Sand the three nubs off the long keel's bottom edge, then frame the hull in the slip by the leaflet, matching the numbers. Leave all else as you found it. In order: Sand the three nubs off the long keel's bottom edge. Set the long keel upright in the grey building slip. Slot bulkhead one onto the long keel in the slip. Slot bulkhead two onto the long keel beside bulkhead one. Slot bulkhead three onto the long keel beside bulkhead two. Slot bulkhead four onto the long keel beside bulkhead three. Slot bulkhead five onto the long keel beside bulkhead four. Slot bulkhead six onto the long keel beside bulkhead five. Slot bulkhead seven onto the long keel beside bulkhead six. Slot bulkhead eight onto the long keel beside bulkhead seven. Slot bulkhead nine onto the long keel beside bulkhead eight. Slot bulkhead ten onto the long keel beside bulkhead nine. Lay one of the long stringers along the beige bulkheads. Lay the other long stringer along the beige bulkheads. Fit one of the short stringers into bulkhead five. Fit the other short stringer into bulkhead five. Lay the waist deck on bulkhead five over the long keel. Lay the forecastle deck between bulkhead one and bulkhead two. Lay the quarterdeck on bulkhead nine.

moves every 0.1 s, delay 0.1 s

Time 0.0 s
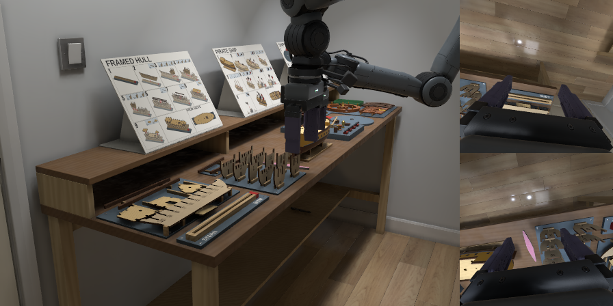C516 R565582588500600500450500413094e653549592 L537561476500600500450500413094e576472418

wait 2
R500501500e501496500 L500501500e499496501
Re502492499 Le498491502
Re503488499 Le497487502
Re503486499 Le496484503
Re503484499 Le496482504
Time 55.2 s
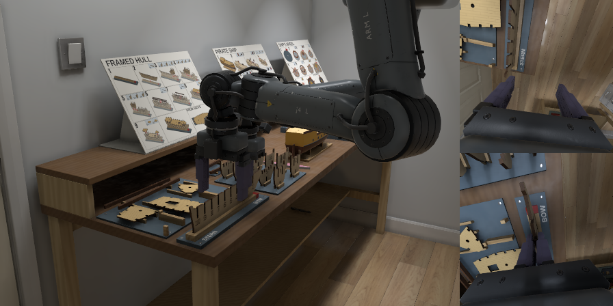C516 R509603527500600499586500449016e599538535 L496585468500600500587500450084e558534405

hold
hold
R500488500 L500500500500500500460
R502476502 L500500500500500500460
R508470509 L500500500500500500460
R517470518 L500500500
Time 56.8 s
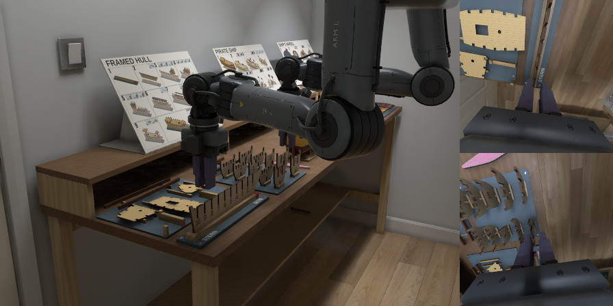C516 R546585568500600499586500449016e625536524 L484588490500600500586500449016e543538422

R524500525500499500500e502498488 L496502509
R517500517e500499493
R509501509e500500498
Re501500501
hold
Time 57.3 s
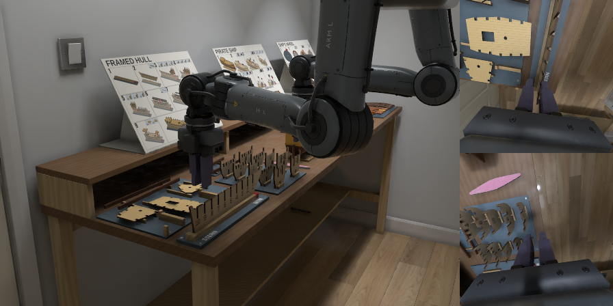C516 R553585574500600499586500449016e625535520 L484589492500600500586500449016e542538424

hold
hold
hold
B500497500
B501490500
B503479500
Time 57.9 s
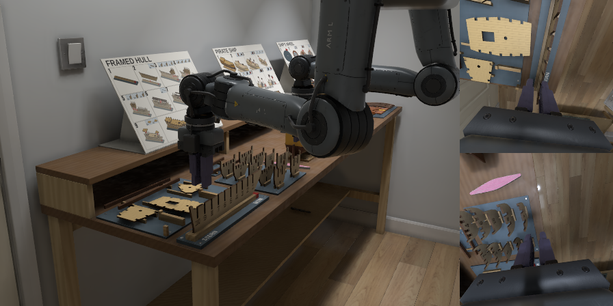C516 R553585576500600499586500449016e626535522 L485589494500600500586500449016e542538426

B505469500
B506459500
L500500501 B507451500
B507445500
B508440500
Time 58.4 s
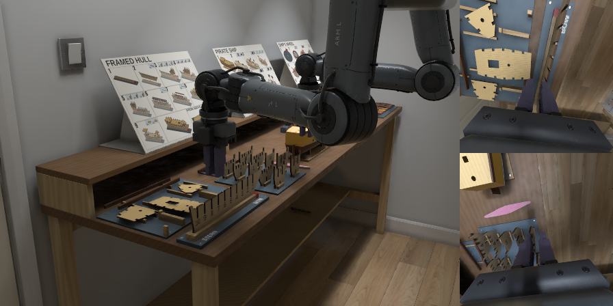C516 R563585601500600500586500449016e635535544 L494589519500600500586500449016e551538448

B509437500
B509436500
B509437500
B509439500
B508443500
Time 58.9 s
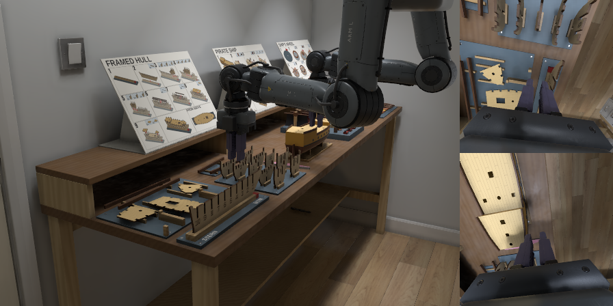C516 R575585631500600500586500449016e648535577 L506589549500600500586500449016e564538481

B507448500
B506456500
B505464500
B504474500
B502484500
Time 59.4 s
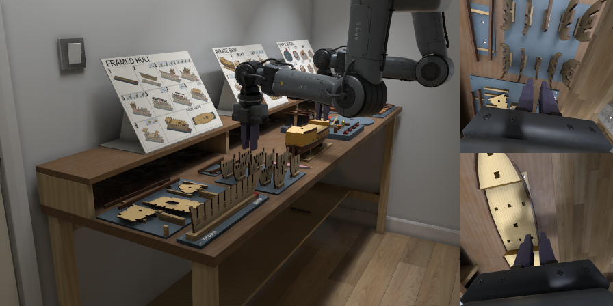C516 R584585654500600500586500449016e657535599 L515589571500600500586500449016e573538502

hold
hold
hold
hold
hold
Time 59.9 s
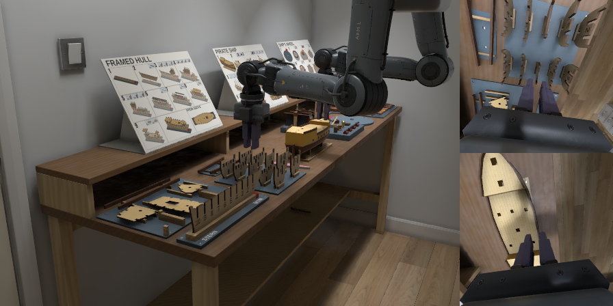C516 R584585654500600499586500449016e657535600 L516589571500600500586500449016e574538504

hold
L500501499
L499505497
L498509494
L498509493
L497508495
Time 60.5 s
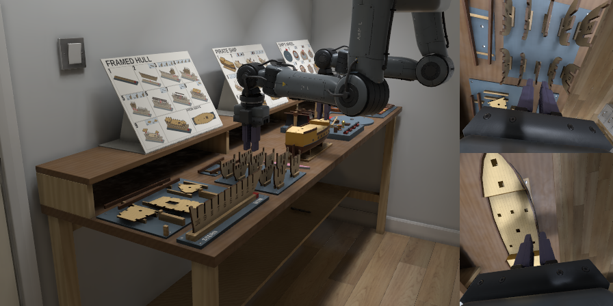C516 R585585654500600499586500449016e657535600 L515591569500600500586500449016e576538504

L498504498
L500501499
L500500499
hold
hold
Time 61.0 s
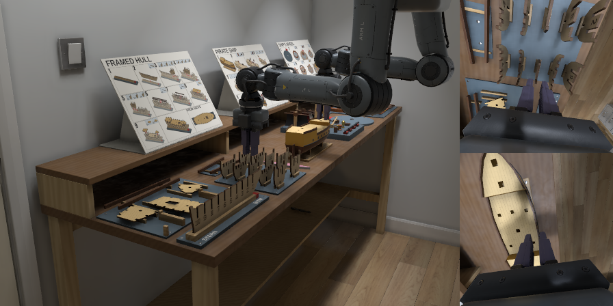C516 R585585654500600499586500449016e657535600 L515593568500600500586500449016e576538504

hold
hold
L499500499
hold
L500500500
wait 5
L500508499
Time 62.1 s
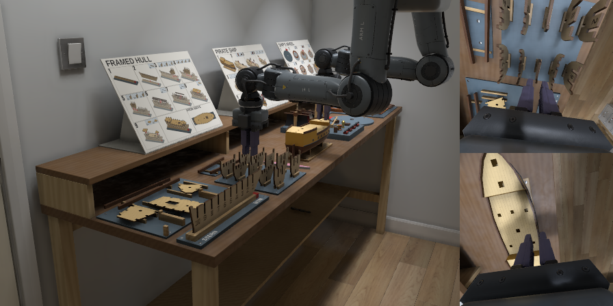C516 R585585654500600499586500449016e657535600 L514593568500600500586500449016e576538504

L500517499
L501520500500499500500
L500519500
L500517500
L500515500
